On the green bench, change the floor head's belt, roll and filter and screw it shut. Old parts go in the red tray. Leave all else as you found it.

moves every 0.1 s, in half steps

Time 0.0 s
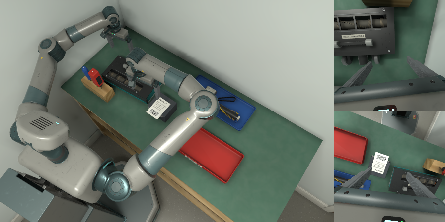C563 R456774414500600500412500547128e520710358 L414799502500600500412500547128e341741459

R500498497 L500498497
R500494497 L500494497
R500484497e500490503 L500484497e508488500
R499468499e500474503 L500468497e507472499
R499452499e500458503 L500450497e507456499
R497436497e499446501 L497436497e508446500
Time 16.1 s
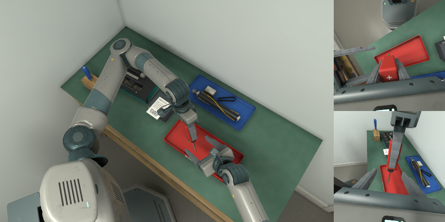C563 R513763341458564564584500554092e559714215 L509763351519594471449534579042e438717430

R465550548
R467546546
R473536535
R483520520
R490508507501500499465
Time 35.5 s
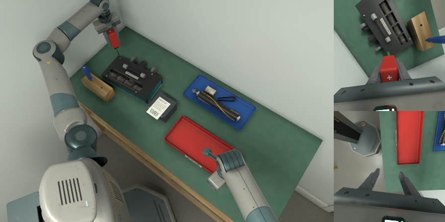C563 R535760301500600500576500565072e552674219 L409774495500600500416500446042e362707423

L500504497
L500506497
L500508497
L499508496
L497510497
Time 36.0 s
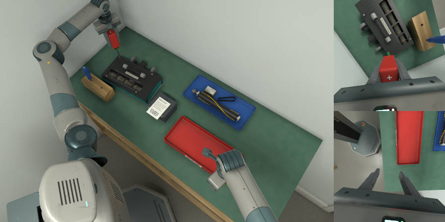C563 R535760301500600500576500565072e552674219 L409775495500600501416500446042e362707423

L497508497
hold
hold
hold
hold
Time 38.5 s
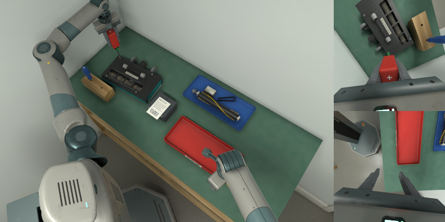C563 R535760301500600500576500565072e552674220 L409774495500600501416501446042e362707423

L499506496
hold
hold
hold
hold
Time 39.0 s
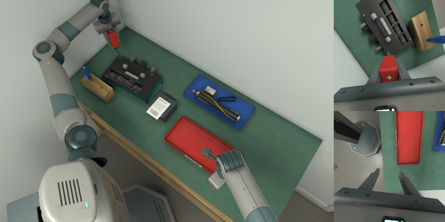C563 R535760301500600500576500565072e552674220 L409774495500600501416501446042e362707423

hold
hold
hold
hold
hold
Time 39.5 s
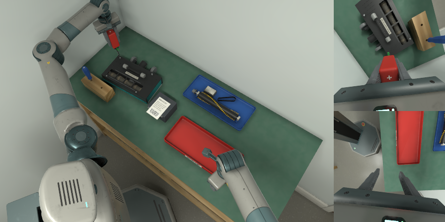C563 R535760301500600500576500565072e552674220 L409774495500600501416501446042e362707423

hold
hold
hold
hold
hold
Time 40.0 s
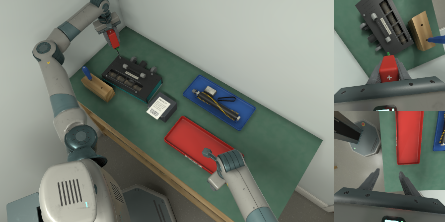C563 R535760301500600500576500565072e552674220 L409774495500600501416501446042e362707423

hold
hold
hold
hold
L496488493
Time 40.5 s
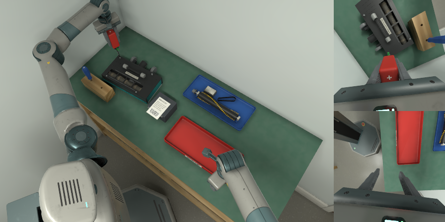C563 R535760301500600500576500565072e552674220 L409774495500600501416501446042e362707423

L489472480500504500500
L472462449500510500500
L452460413500520500500
L434470380499528499500
L425482363499532499500
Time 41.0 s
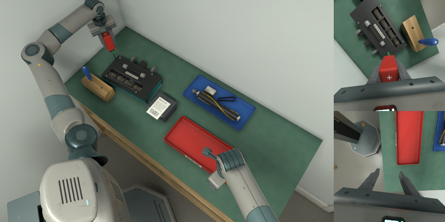C563 R535760301500600500576500565072e552674219 L403770485500600501412500453042e350703416

L428496369497530500500e395476415
L439508386497526500500
L459520420497518500500
L475528452
L489522477
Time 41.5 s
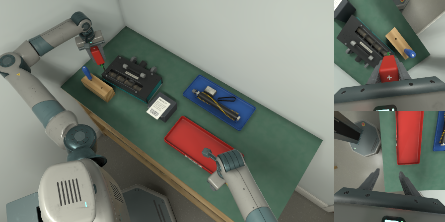C563 R535760301500600500576500565072e552674220 L392772465500600501405500468042e334699402

hold
hold
hold
hold
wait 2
L497500497
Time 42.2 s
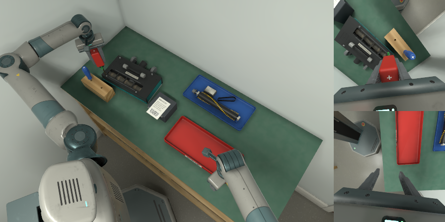C563 R535760301500600500576500565072e552674220 L392774464500600500405500469042e333699402

L497504497
L497508497
L499508496
L499508496500502500500
L499510496
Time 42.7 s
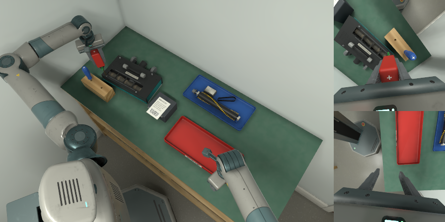C563 R535760301500600500576500565072e552674220 L392775464500600501405501469042e333699401

hold
L499508499
hold
hold
L497508497
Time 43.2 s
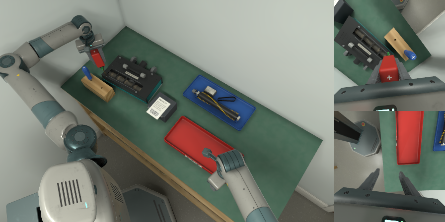C563 R535760301500600500576500565072e552674220 L392775464500600500405500470042e333699402

hold
hold
L497506497
hold
hold
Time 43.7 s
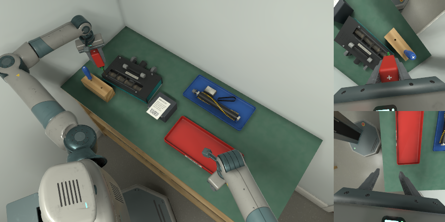C563 R535760301500600500576500565072e552674220 L392775464501600501405501470042e333699402

hold
hold
hold
L497506497
hold
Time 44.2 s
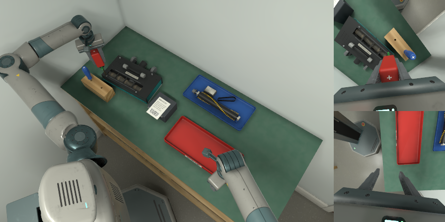C563 R535760301500600500576500565072e552674220 L392774464500600501405501470042e333699402

hold
hold
hold
hold
L497506497
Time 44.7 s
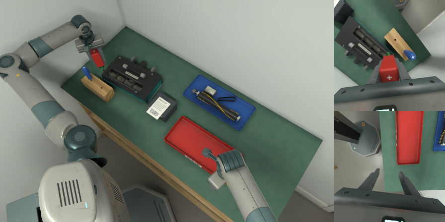C563 R535760301500600500576500565072e552674220 L392774464501600501405501470042e333699402

hold
hold
hold
hold
L499506496
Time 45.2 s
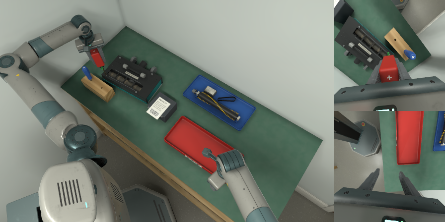C563 R535760301500600500576500565072e552674220 L392774464501600501405501470042e333699402

hold
hold
hold
hold
hold
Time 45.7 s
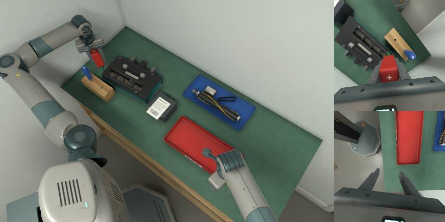C563 R535760301500600500576500565072e552674220 L392774464500600501405501469042e333699402

hold
hold
hold
L497508497
hold
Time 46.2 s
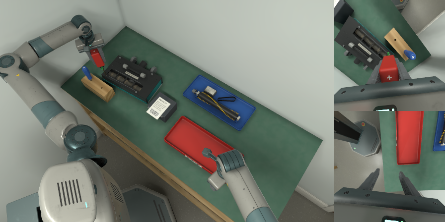C563 R535760301500600500576500565072e552674220 L392774464500600501405501470042e333699402

L497506497
hold
hold
hold
hold
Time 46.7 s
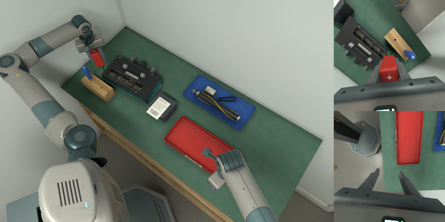C563 R535760301500600500576500565072e552674220 L392774464500600501405501470042e333699402

hold
hold
hold
hold
hold
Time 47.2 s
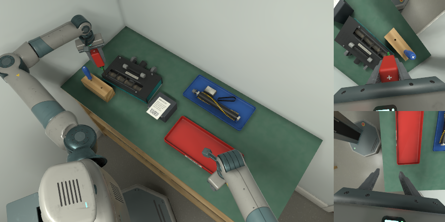C563 R535760301500600500576500565072e552674220 L392774464500600501405501470042e333699402

hold
hold
L499508496
hold
L497506497
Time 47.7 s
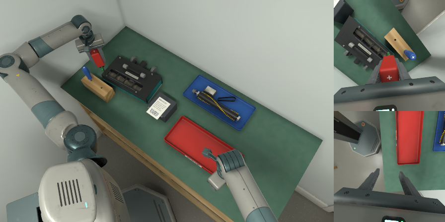C563 R535760301500600500576500565072e552674220 L392774464500600501405501469042e333699402

L497506497
hold
hold
hold
hold
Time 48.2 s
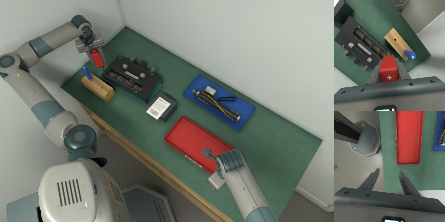C563 R535760301500600500576500565072e552674220 L392774464500600500405500470042e333699402

L497490494500502500500
L496474490500508500500
L493462476500528500500
L489456457500550500500
L487462438500576500500e472496469
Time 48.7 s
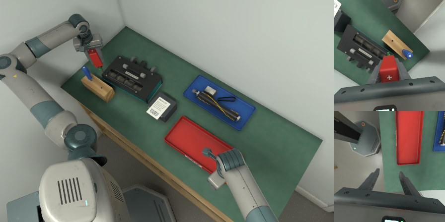C563 R535760301500600500576500565072e552674220 L391770460500600501401500486042e331698399

L485474425500594500500e465504461
L484482423500598500500
L485488428499594501500
L487494438499582501500
L488498448497568500500
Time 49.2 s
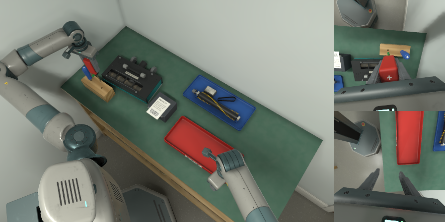C563 R535760301500600500576500565072e552674220 L388767447500600500412500548042e324698391

L492506463499548499500
L495512474499530499500
hold
hold
hold
